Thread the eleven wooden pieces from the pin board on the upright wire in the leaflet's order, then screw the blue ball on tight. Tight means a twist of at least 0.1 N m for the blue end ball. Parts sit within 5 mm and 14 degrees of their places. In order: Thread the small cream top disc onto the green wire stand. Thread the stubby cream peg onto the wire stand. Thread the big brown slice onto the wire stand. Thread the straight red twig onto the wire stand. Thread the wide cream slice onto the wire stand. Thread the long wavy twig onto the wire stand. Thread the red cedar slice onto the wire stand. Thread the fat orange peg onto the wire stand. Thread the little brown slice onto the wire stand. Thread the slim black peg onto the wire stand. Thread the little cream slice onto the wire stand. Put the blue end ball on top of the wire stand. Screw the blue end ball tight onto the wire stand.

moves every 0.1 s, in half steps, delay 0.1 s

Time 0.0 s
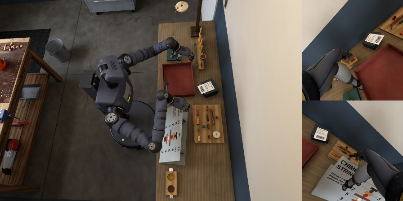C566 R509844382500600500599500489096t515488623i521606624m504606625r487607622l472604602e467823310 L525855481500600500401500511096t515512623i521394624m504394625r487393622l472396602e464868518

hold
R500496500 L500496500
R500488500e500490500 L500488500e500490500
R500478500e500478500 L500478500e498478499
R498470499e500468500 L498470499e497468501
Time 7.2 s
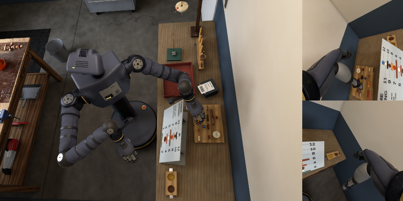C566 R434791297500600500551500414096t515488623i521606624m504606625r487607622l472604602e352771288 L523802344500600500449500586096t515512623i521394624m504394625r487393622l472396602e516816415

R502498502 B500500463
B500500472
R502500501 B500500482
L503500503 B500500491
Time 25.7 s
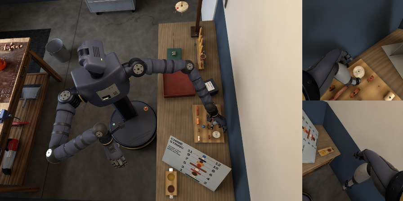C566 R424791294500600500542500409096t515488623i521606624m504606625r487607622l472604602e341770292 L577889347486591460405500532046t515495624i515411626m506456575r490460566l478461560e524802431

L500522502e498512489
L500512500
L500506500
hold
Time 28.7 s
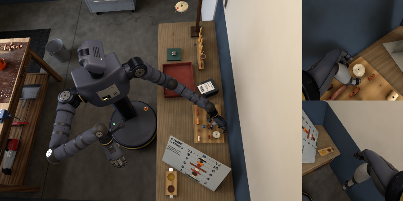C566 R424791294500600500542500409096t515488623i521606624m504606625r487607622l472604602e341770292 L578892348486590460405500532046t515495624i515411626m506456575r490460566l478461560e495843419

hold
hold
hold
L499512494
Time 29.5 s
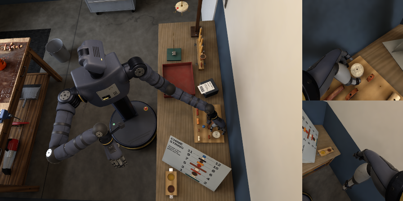C566 R424791294500600500542500409096t515488623i521606624m504606625r487607622l472604602e341770292 L578898345487591460405500532046t515495624i515411626m506456575r490460566l478461560e494843412

L499530494
L500526500
L500520502
L500512502
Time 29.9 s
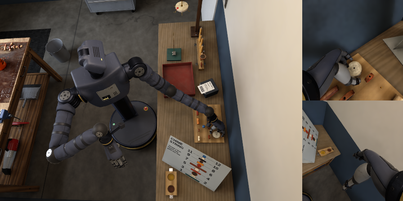C566 R424791294500600500542500409096t515488623i521606624m504606625r487607622l472604602e341770292 L578905343487591460405500532046t515495624i515411626m506456575r490460566l478461560e494842410

hold
hold
Lt499495501i500503500
L499508498t499487500i500511500
Li500511500
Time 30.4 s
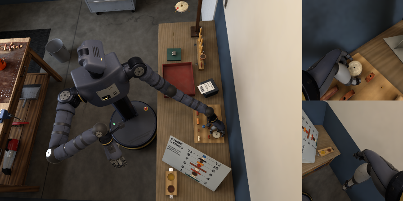C566 R423791294500600500542500409096t515488623i521606624m504606625r487607622l472604602e341770292 L578905343487591460405500532046t516495624i515413626m506456575r490460566l478461560e495842409

Lt499489500i499510500
Lt499497500i500505500
L500508502t499496500i500505500m500500499r500500499l501500499
Lt500489499i501511498m500500497r500500497l501500497
Lt500483498i502517497
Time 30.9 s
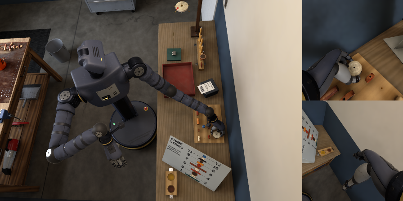C566 R423791294500600500542500409096t515488623i521606624m504606625r487607622l472604602e341770292 L578905343487591460405500532035t517488625i515421626m506456574r490460566l479461559e495842409

Lt499483498m500500497r500500497l501500497
Lt499481497i501517497m500500497r500500497
Lm500500497r500500497l500500498
Lm500500497r500500497l500500498
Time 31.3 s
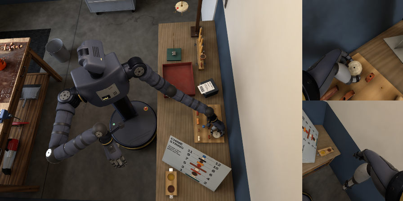C566 R423791294500600500542500409096t515488623i521606624m504606625r487607622l472604602e341770292 L578905343487591460405500532033t517487624i515422625m506456570r490460562l479461556e495842409

hold
Lm500500497r500499497l500499498
hold
L498506501m500500497l500499498
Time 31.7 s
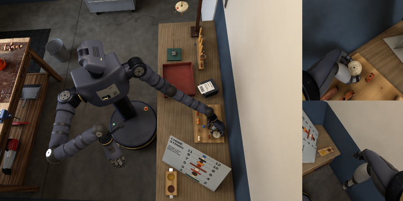C566 R423791294500600500542500409096t515488623i521606624m504606625r487607622l472604602e341770292 L578905343487591460405500532033t517487624i515422625m506456566r490459558l479460553e495842409

L498496501m501500497r499499499
L500480502
L502460500
L500442502m500499499r500499499l500499499
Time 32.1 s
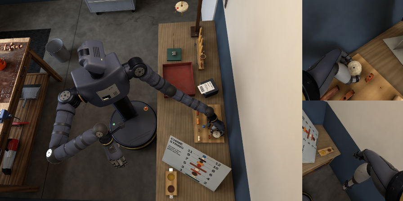C566 R424791294500600500542500409096t515488623i521606624m504606625r487607622l472604602e341770292 L578901343487591460405500532033t516487624i515422625m507456563r490459557l478459552e494843411

L497420503
L496404507e496506516
L490400524500496502500
L482408543500494502500
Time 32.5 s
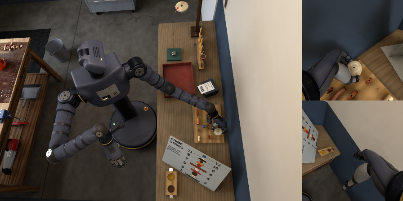C566 R424791294500600500542500409096t515488623i521606624m504606625r487607622l472604602e341771292 L577881346487591460405500530033t515487624i515422625m507455562r490458556l478458551e492845416

L475420564500492500500
L467432578500488500500
L463442586500486502500
L463446588500488502500
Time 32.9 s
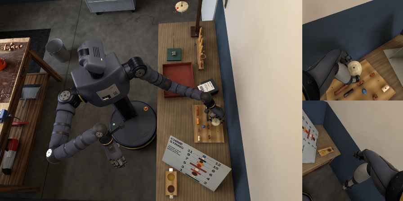C566 R424791294500600500542500409096t515488623i521606624m504606625r487607622l472604602e341770292 L570865362492591459402501521033t515487624i515422625m507455562r490458556l478458551e486848429

L463446588500488502500
L463448588501488502500
L463450588501488502500
L462452590500488502500
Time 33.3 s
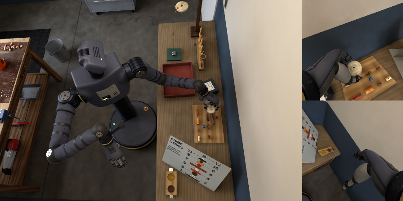C566 R424791294500600500542500409096t515488623i521606624m504606625r487607622l472604602e341771292 L562853382495591458401500512033t515487624i515422625m507455562r490458556l478458551e480849440

L461456594500488502500
L461460596500488500500
L459466595500486500500
L458472597501486502500
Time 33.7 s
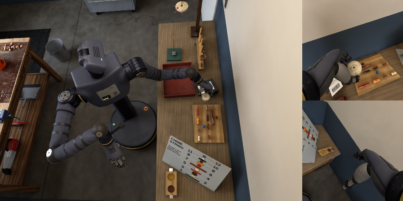C566 R424791294500600500542500409096t515488623i521606624m504606625r487607622l472604602e341771292 L554844403500590457400501501033t515487624i515422625m507455562r490458556l478458551e471850450

L460480599501488502500
L459484601500488502500
L458486601500488502500
L458486601500488500500
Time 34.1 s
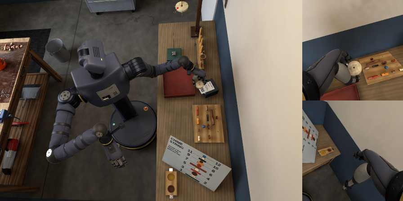C566 R424791294500600500542500409096t515488623i521606624m504606625r487607622l472604602e341771292 L545840425504591458400500491033t515487624i515422625m507455562r490458556l478458551e460850457

L459488601500486500500
L458488601501486502500
L458488599501488502500
L460486599500488500500
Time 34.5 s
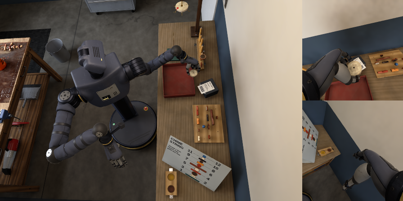C566 R424791294500600500542500409096t515488623i521606624m504606625r487607622l472604602e341771292 L536837447508591459402500481033t515487624i515422625m507455562r490458556l478458551e449848463

L459486601500486500500
L458488599500486500500
L458488599500488500500e469486519
L460486599500488500500e473484520
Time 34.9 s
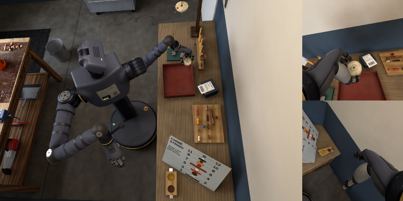C566 R424791294500600500542500409096t515488623i521606624m504606625r487607622l472604602e341771292 L527834470513590459404500471033t515487624i515422625m507455562r490458556l478458551e441845468

L460488599500486500500e472480524
L460488599502486500500e474478525
L458486599502488500500e478476525
L458486599500488502500e479474526
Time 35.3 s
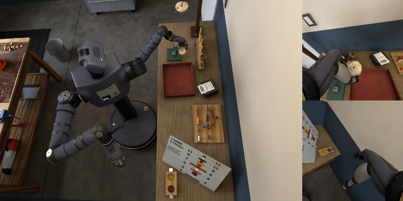C566 R424791294500600500542500409096t515488623i521606624m504606625r487607622l472604602e341771292 L518831492517591461408500462033t515487624i515422625m507455562r490458556l478458551e435840474

L458488599500486502500
L460488597500486500500
L461492594502490500500
L465496586502494500500
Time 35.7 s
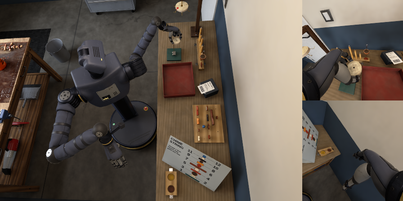C566 R424791294500600500542500409096t515488623i521606624m504606625r487607622l472604602e341770292 L509828514519591462412500453033t515487624i515422625m507455562r490458556l478458551e431833480

L466500582
L467500580e500472525
L468500581
L470502575
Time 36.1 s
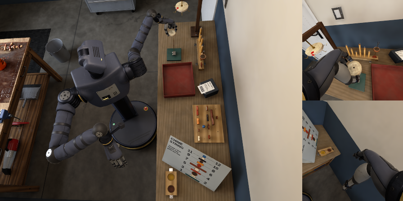C566 R424791294500600500542500409096t515488623i521606624m504606625r487607622l472604602e341771292 L502828532520591463412500452033t515487624i515422625m507455562r490458556l478458551e430826486

L476502558
L484502539
L491500520
hold
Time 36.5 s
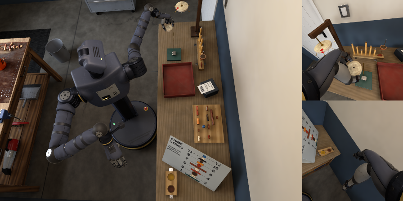C566 R424791294500600500542500409096t515488623i521606624m504606625r487607622l472604602e341770292 L498829542520591463412500452033t515487624i515422625m507455562r490458556l478458551e430821490

hold
hold
hold
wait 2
L502500500
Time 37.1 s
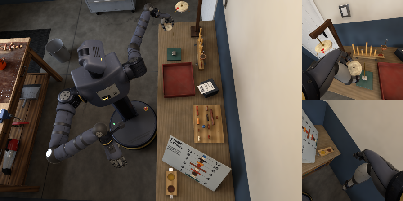C566 R424791294500600500542500409096t515488623i521606624m504606625r487607622l472604602e341770292 L498829542520591463412500452033t515487624i515422625m507455562r490458556l478458551e430821489

hold
hold
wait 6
L511502486
L525502473
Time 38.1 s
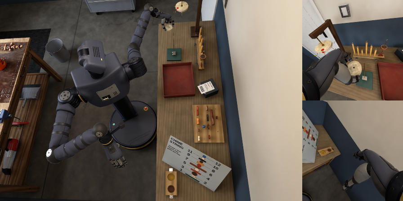C566 R424791294500600500542500409096t515488623i521606624m504606625r487607622l472604602e341770292 L498829542520591463412500452033t515487624i515422625m507455562r490458556l478458551e431822489

L533502467
L533504467
L525504473
L516506483e512514493
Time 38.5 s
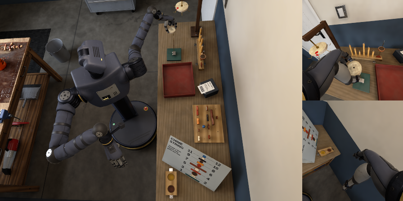C566 R424791294500600500542500409096t515488623i521606624m504606625r487607622l472604602e341770292 L505830534520591463412500452033t515487624i515422625m507455562r490458556l478458551e432825487

L508510492
L502510499
L500510500
L500512500
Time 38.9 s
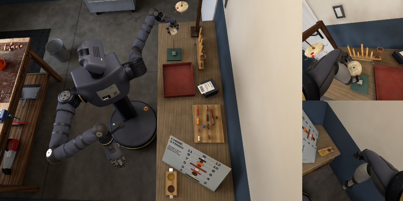C566 R424791294500600500542500409096t515488623i521606624m504606625r487607622l472604602e341771292 L507832533520591463412500452033t515487624i515422625m507455562r490458556l478458551e433827486

hold
hold
hold
L500514500
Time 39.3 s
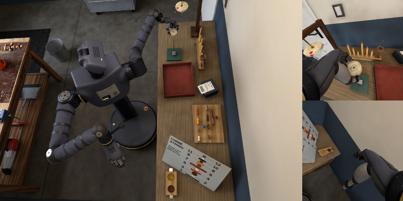C566 R424791294500600500542500409096t515488623i521606624m504606625r487607622l472604602e341771292 L507833533520591463412500452033t515487624i515422625m507455562r490458556l478458551e433827486

L498530500
L498552500t502482497r500499499
L500572500
L500588500
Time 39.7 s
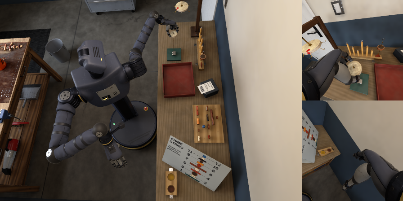C566 R424791294500600500542500409096t515488623i521606624m504606625r487607622l472604602e341771292 L507842533520591463412500452033t515487624i515422625m507455562r490457556l478458551e433832482

L500594500
L500596500e509532469
L500596500
L500596500
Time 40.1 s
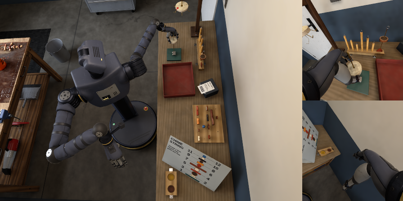C566 R424791294500600500542500409096t515488623i521606624m504606625r487607622l472604602e341771292 L507863533520591463412500452033t516487624i514422625m507455562r490457555l478458551e434838476

L500598500
L500596500
L500592500
L500582500
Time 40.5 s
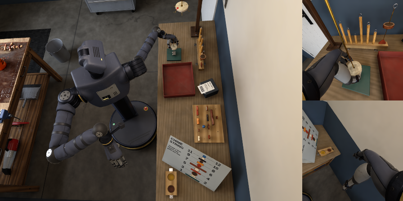C566 R424791294500600500542500409096t515488623i521606624m504606625r487607622l472604602e341771292 L507884533520591462412499452033t516487624i514422625m507455562r490457555l478458551e437841472

L500566500
L500548500
L500534500t501486499i502513499
L500516500t500495500i500504500
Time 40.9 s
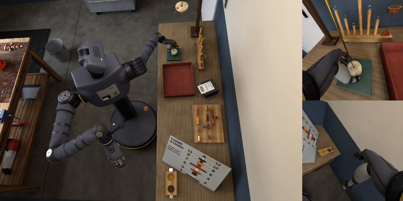C566 R424791294500600500542500409096t515488623i521606624m504606625r487607622l472604602e341771292 L507898533520591463412500452033t516487624i515422625m507455562r490457555l478458551e441842472

Lt500501500i500499500
Lt500502500i500498500
Lt500503500i500497500
Lt500504500i500497500
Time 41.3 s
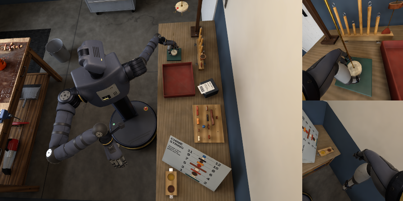C566 R424791294500600500542500409096t515488623i521606624m504606625r487607622l472604602e341771292 L507899533520591463412500452038t516490624i515419625m507455562r490457555l478458551e441842472

L500500500t500506500i500493500m500501505r500501504l500501504
Lt499504500m500502507l500501503
L500500500m499501509r500502506l501502505
Lr500501503l500500503
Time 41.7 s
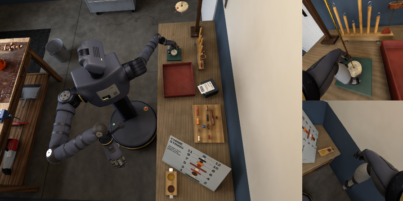C566 R424791294500600500542500409096t515488623i521606624m504606625r487607622l472604602e341771292 L507899533520591463412500452045t515495624i515413626m507457570r490459560l478460554e441842472

Lm500500504l500500503
Lt500499500m500500502r500500502l500500502
hold
Lr500500502l501500501
Lm500500501r500500502l501500501
L500498502r500500502
L494486509l500501501e503496503
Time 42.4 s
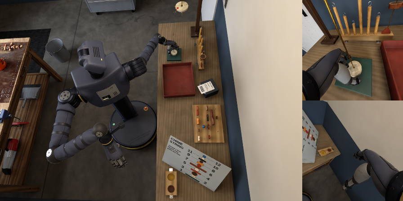C566 R424791294500600500542500409096t515488623i521606624m504606625r487607622l472604602e341771292 L507899533520591463412500452045t515494624i515413625m506457574r490459565l479460559e441842472

L487470522t500496500i500504500e499490512
L473458535t500488500i500511500
L456452539t500488500i500511500
L432460509t500489500i500512500
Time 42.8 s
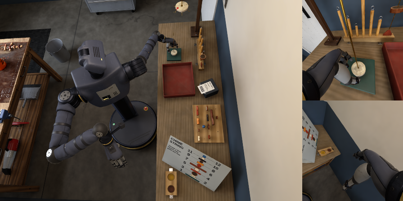C566 R424791294500600500542500409096t515488623i521606624m504606625r487607622l472604602e341771292 L502892539520591463412500452033t515487624i515420626m506457574r490459566l478461559e438838476

L417472468t500491500i500506500
L422472440i500506500e437534436
L441464428498502500500t500498500i500504500e469542425
L485454424498506500500e508544432
